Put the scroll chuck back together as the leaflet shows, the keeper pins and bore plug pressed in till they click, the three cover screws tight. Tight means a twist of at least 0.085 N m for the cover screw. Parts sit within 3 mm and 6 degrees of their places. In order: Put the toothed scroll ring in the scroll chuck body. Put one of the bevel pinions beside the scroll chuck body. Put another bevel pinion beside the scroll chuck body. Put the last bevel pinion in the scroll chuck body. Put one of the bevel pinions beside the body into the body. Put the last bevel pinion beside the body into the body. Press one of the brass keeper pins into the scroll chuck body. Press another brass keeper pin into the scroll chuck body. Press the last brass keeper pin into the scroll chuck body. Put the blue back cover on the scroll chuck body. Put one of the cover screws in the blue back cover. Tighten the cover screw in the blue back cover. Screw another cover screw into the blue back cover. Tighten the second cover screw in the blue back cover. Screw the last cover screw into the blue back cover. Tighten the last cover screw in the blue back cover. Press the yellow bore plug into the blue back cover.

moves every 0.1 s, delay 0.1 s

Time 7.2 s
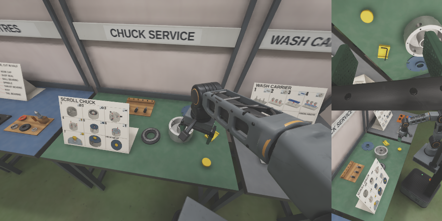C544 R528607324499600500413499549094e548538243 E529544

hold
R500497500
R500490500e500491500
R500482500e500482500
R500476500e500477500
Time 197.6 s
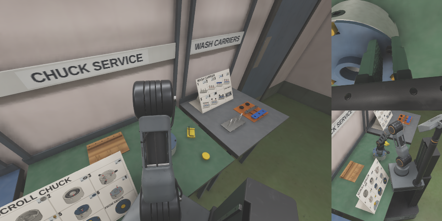C540 R488670358500600500415500448017e492548315 E441541

R490501510
R489500500
R496500489
R504499484
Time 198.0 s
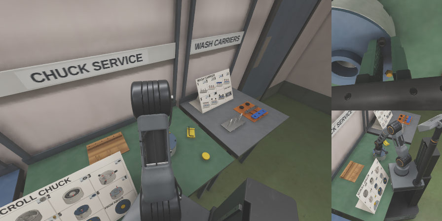C541 R484671360500600500415500448017e490549316 E441541

R508500480
R509500480
R511500489
R511500500
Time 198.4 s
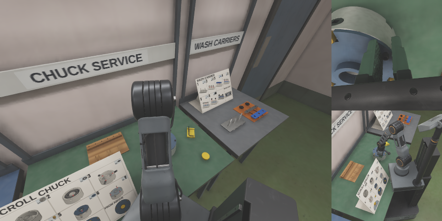C541 R488671354500600501415500448016e491547313 E441541

R504500510
R496500516
R492500521
R491500520
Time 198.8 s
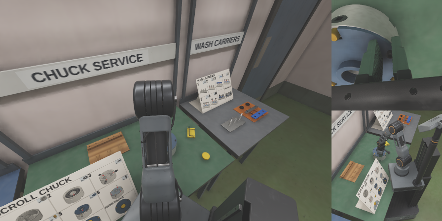C540 R488671358500600499415499448017e493548315 E441541

R489499511
R489499501
R496500490
R504500483
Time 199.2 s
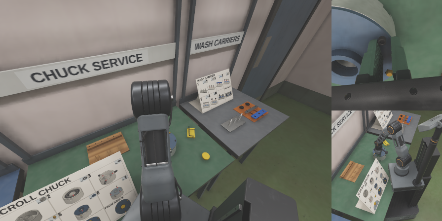C541 R484671360500600500415500448017e490549316 E441541

R508500479
R509500480
R511500489
R511500500
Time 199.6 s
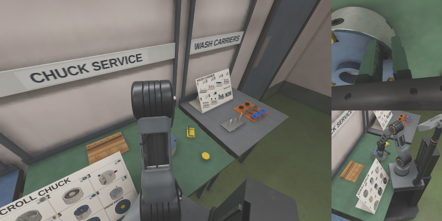C541 R488671354500600501415501448016e491547313 E441541

R504500511
R496501516
R492500521
R491500520
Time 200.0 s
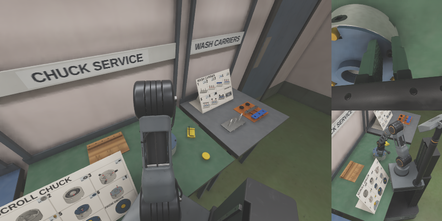C540 R488671358500600499415499448017e493548315 E441541

R489500511
R489500500
R496500489
R504499484
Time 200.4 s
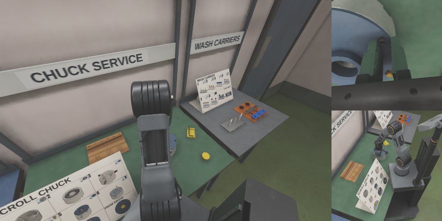C541 R484671360500600500415500448017e490549316 E441541

R508500479
R509500480
R511500489
R511500500
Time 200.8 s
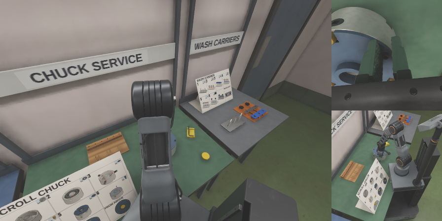C541 R488671354500600501415501448016e491547313 E441541

R504499511
R496500516
R491500521
R491500520
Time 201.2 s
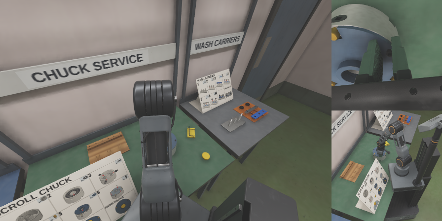C540 R488671358500600499415499448016e493548315 E441541

R490500511
R489500500
R496500489
R504499484
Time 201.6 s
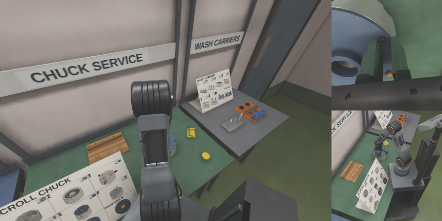C541 R484671360500600500415500448017e490549316 E441541

R508500479
R509500479
R510501484
R507500495
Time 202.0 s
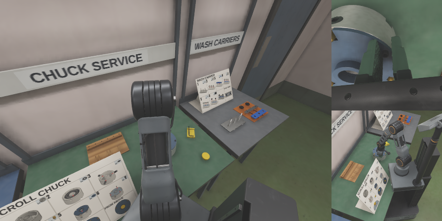C541 R488671354500600501415501448016e491547312 E441541

R500500506
R494500514
R494500510
R497500504
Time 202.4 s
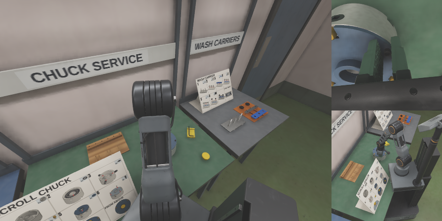C541 R487671357500600500415500448016e492547314 E441541

hold
R500500500500500500485
hold
hold
hold
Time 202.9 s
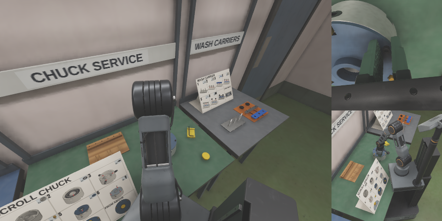C541 R487671357500600500415500448016e491548314 E441541

hold
hold
R500500500500503500500
R500500500500522500500
